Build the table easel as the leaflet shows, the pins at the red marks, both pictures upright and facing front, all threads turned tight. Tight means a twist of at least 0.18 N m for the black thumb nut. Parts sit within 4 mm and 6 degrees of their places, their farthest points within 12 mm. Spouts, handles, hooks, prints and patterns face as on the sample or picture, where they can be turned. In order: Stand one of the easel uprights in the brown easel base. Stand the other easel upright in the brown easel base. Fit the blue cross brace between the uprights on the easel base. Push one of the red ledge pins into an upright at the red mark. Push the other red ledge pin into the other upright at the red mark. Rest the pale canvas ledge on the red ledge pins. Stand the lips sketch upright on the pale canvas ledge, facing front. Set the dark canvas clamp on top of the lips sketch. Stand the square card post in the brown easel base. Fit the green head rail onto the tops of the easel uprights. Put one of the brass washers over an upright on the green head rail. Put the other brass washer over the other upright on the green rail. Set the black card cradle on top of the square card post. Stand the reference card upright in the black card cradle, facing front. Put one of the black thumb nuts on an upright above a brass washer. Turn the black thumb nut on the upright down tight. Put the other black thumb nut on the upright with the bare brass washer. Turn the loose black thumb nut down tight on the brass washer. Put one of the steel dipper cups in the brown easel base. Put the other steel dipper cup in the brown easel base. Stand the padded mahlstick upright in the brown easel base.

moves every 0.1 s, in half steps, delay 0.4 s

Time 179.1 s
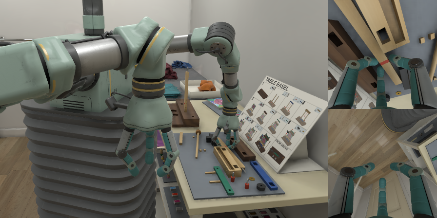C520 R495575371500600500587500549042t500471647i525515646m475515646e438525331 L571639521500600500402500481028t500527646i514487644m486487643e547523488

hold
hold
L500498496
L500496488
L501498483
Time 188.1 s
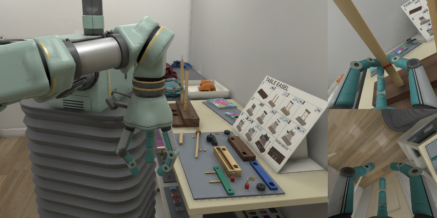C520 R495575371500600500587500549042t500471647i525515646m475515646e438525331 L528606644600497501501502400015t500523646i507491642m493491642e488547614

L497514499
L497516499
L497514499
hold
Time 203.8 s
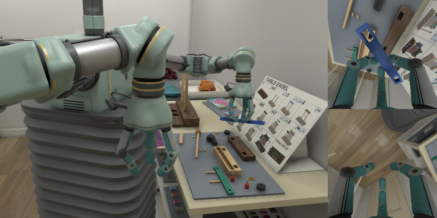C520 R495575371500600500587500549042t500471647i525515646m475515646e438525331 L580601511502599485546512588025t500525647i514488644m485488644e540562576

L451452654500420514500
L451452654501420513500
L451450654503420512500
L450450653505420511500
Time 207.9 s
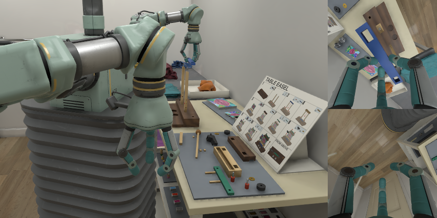C520 R495575371500600500587500549042t500471647i525515646m475515646e438525331 L538564626498600499400498492025t500525647i514488644m486488644e472517614

L499526498
L497518499
L497510499
hold
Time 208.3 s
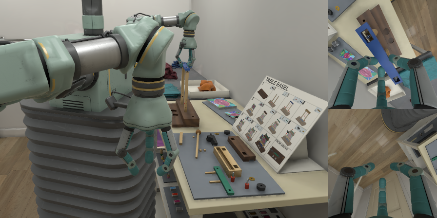C520 R495575371500600500587500549042t500471647i525515646m475515646e438525331 L533571626496600499400496492025t500525647i514488644m486488644e467520615

hold
hold
L497512499
L497530499
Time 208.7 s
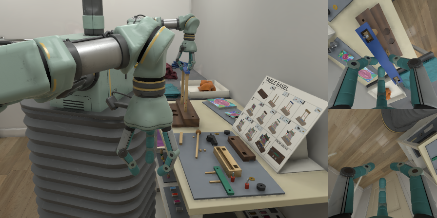C520 R495575371500600500587500549042t500471647i525515646m475515646e438525331 L533575626496600499400496492025t500525646i514488644m486488644e467521615

L496560498
L496582498
L498596497
L499602498
L499602498
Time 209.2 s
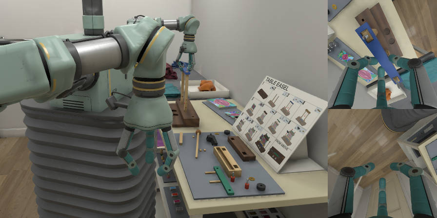C520 R495575371500600500587500549042t500471647i525515646m475515646e438525331 L533577626496600499400496492025t500525646i514488644m486488644e467522615

L499602498e515536505
L499602498e517534504
L497602499e517536504
L497602499
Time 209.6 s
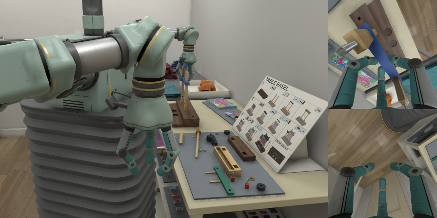C520 R495575371500600500587500549042t500471647i525515646m475515646e438525331 L533591626496600499400496492025t500525646i514488644m486488644e466527616

L498598497
L499586498
L498570497
L497550499
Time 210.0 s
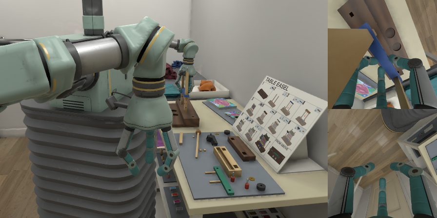C520 R495575371500600500587500549042t500471647i525515646m475515646e438525331 L534609626495600499400495492025t500525646i514488644m486488644e469532617

L496534498
hold
L498506497
hold
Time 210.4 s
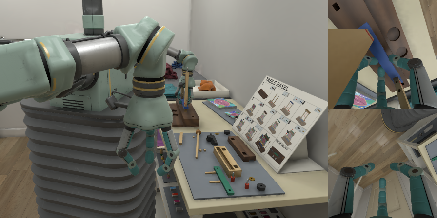C520 R495575371500600500587500549042t500471647i525515646m475515646e438524331 L534624626496600499400495492025t500525646i514488644m486488644e472536617

hold
hold
hold
Lt500493497i498504498m502504498
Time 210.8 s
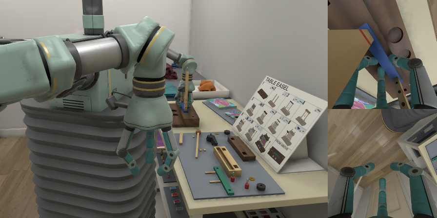C520 R495575371500600500587500549042t500471647i525515646m475515646e438524331 L534628626496600499400496492025t500525646i514488644m486488644e474537617

Lt500498499i499502499m501501499
Lt500501500i501500500m499500500
Lt500502500i502499500m498499500
Lt500503500i503498500m497499500
Lt500503500i503499500
hold
Lm499499501
Lt500502501
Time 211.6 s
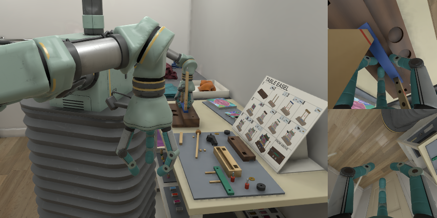C520 R495575371500600500587500549042t500471647i525515646m475515646e438524331 L534628625496600499400496492028t500527646i515487644m485487643e474537617

Lt500502501
Lt500502501
Lm499499500
hold
Lt500502500m499500500
hold
L498488501
L498470501
L498436501t500500501i502499501m498500501
L497396499500500500500t500499501i505499502m496500502
L497362499t500498500i506499502m495499502e464472499
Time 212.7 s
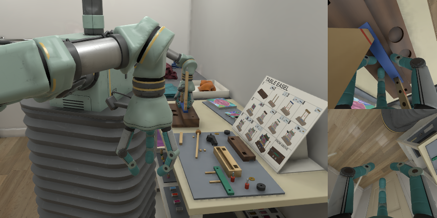C520 R495575371500600500587500549042t500471647i525515646m475515646e438524331 L534629625496600499400496492033t500530646i517486644m482486644e474537617

L496340498i505500502m496499502
L497332499i504500501m497500501
L497330499
L497332499m498500500
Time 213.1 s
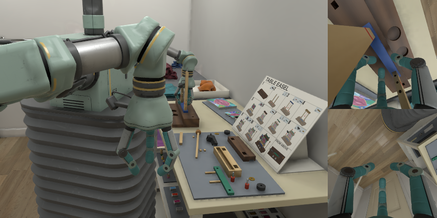C520 R495575371500600500587500549042t500471647i525515646m475515646e438525331 L534621626496600499400496492036t500530647i519486645m480486645e472535617

L497332499
L497344499e510446489
L497362499e514448489
L497392499
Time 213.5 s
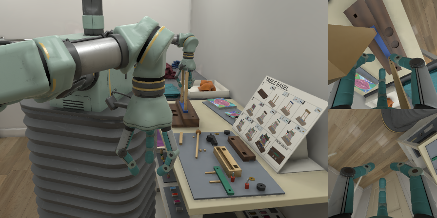C520 R495575371500600500587500549042t500471647i525515646m475515646e438525331 L533595626496600499400496492040t500529647i524486646m476486647e467529616

L499422498
L499452498
L499474498
hold
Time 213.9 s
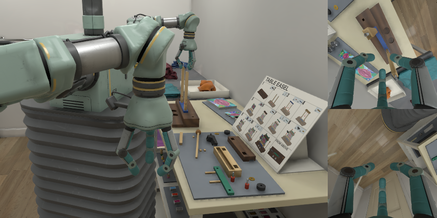C520 R495575371500600500587500549042t500471647i525515646m475515646e438525331 L533570626496600499400496492041t500529647i525485646m475486647e467520615

hold
hold
L495496482499510498500t500496500i497502500m504502500
L494494457496520493500t500488500i490506500m510506500
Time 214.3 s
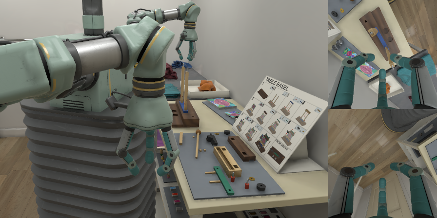C520 R495575371500600500587500549042t500471647i525515646m475515646e438525331 L533560626495600499400495492042t500529647i525485646m475486647e468515613

L497496414490542488500t500488500i490506500m510506500
L500500377487558483500t500496499i495503498m506503498
L506510349486574478500t500486493i482510490m518510490e486546511
L511520339488580477500t500496498i495503498m505503498e501558513
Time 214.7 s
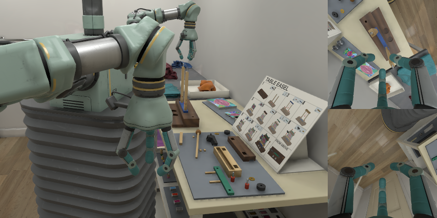C520 R495575371500600500587500549042t500471647i525515646m475515646e438525331 L533559625496600498400496494037t500526647i523486647m477487647e468514613

L518532335489584476500t500488495i486508493m514508493
L522540337492584477500t500483490i480512485m520512485
L526548339495584477500t500503502i502499502m498499502
L527552341498582478500t500508505i508495506m492495506
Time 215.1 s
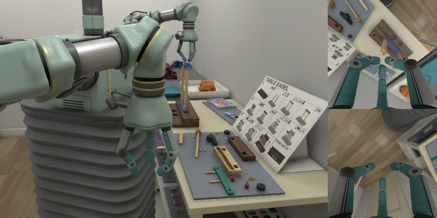C520 R495575371500600500587500549042t500471647i525515646m475515646e438525331 L534560606504600492404506526005t500511643i508495642m492495642e464518614

L530558341502580480500t500508504i508495505m491495505
L531562343504578481500m495496503
L533564346507578481500
L534566348507576481500
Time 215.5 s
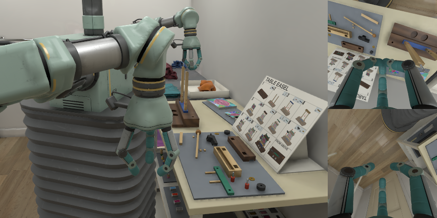C520 R495575371500600500587500549042t500471647i525515646m475515646e438525331 L538567579511598485427518566001t500510643i507497642m493497643e468527616

L534568348508576483500
L534570348510574486500
L535572350513572487500e670574413
L537572349514570489500
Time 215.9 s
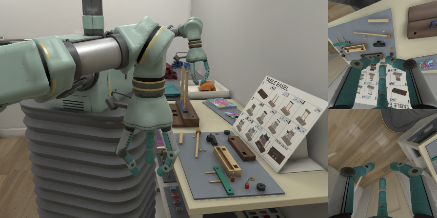C520 R495575371500600500587500549042t500471647i525515646m475515646e438525331 L543577554514597482465522591015t500516646i514492646m487492647e485534615

L538572350515570490500
L537572349516568492500
L536572352516568495500
L535572350517566496500
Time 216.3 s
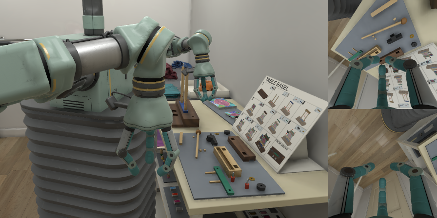C520 R495575371500600500587500549042t500471647i525515646m475515646e438525331 L549589529514597482507517598016t500516646i514492646m487492647e511545605

L535570350516566499500
L535570350517564501500
L533568351517560504500
L533566354518556505500
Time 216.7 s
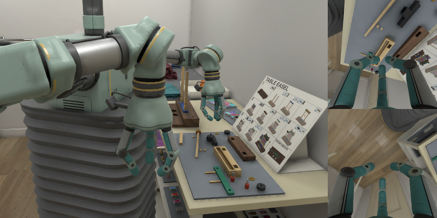C520 R495575371500600500587500549042t500471647i525515646m475515646e438525331 L555602504511598486545508589016t500516646i514492646m487492647e535555584

L528556366514544508500
L521546385513530509500
L516532417509516506500
L508520445505506504500
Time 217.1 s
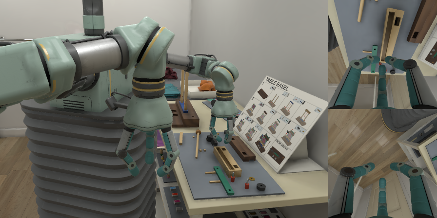C520 R495575371500600500587500549042t500471647i525515646m475515646e438525331 L560613480506600493573501568016t500516646i514492646m487492647e549560558

L504510473
hold
hold
L498498501
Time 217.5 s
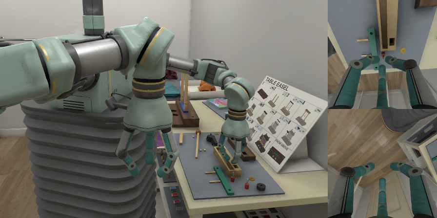C520 R495575370500600500587500549042t500471647i525515646m475515646e438525331 L564621461500600500584500554016t500516646i514492646m487492647e555561533

hold
hold
hold
hold
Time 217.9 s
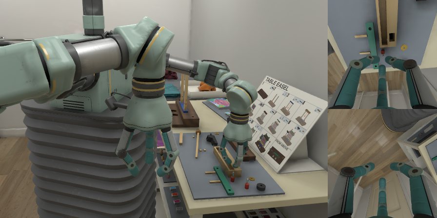C520 R495575371500600500587500549042t500471647i525515646m475515646e438525331 L564622459500600500584500554016t500516646i514492646m487492647e555562529

hold
hold
L500498504
L502498506
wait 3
L499510503
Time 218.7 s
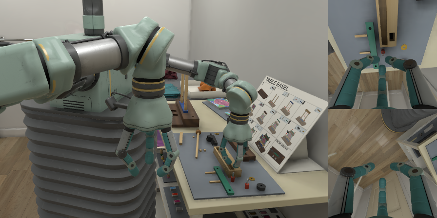C520 R495575371500600500587500549042t500471647i525515646m475515646e438525331 L564622459500600500584500554016t500516646i514492646m487492647e555562529

L499526503
L499544503
L499552503
L499546503
L499536503
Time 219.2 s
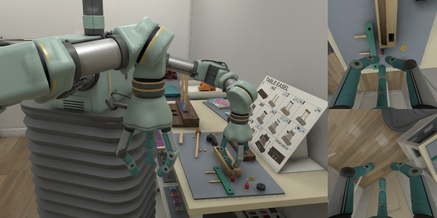C520 R495575371500600500587500549042t500471647i525515646m475515646e438525331 L564623459500600500584500554016t500516646i514492646m487492647e555562529

hold
hold
hold
hold
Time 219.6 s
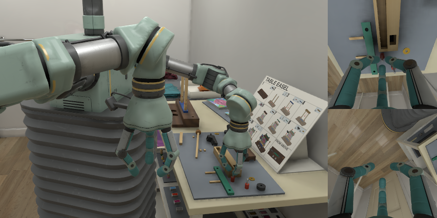C520 R495575371500600500587500549042t500471647i525515646m475515646e438525331 L565630459500600500584500554016t500516646i514492646m487492647e554567529

Lt500495500i496502500m504503500
hold
Lt500495500i496502500m505503500
Lt500495500i496502500m505503500
Lt500495500i496502500m505503500
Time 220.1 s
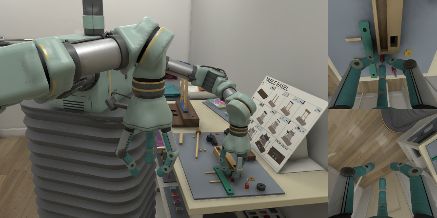C520 R495575371500600500587500549042t500471647i525515646m475515646e438525331 L565633459500600500584500554016t500516646i514492646m487492647e553568529

Lt500495500i495503500m503502499
Lt500497498i495503497m506503496
Lt500494495i490506493m511506492
Lt500490493i486508489m515509489
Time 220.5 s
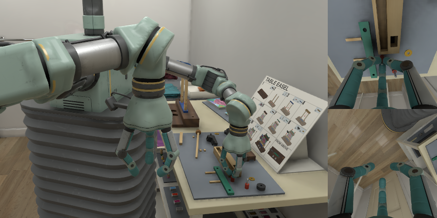C520 R495575371500600500587500549042t500471647i525515646m475515646e438525331 L565633459500600500584500554005t500510647i510495647m491495647e553568529

Li486507491m514508491
Li487507492m513507492
hold
hold
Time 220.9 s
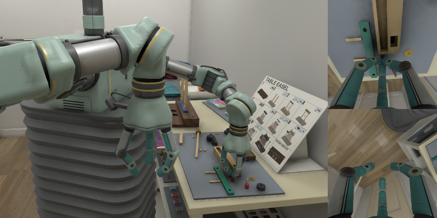C520 R495575371500600500587500549042t500471647i525515646m475515646e438525331 L565633459500600500584500554001t500509646i508496647m493496647e553568529

R510504515500508500500t500505500i496498500m504498500 L498480501
R524514530506518498500 L497458502498502501500
R546526558524532489500t500505500i496498500m504498500 L496418505489508502500
R566534581544542479500t500505500i496498500m504497500 L498390511475516502500
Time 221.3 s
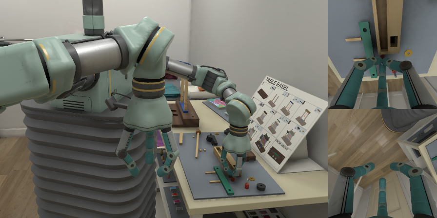C520 R495575371500600500587500549042t500471647i525515646m475515646e438525331 L565633459500600500584500554000t500508646i508496646m494496646e553568529

R577536603563548469500i496498500m504497500 L494376520454530503500
R581534617573548466500t500501500i499499500m501499500 L489382528436542503500
R582532626579546464500t500507497i492495496m509495496 L485398533422552497500
R584530632582540465500t500501500i499499500m501499500 L485412536416552492500
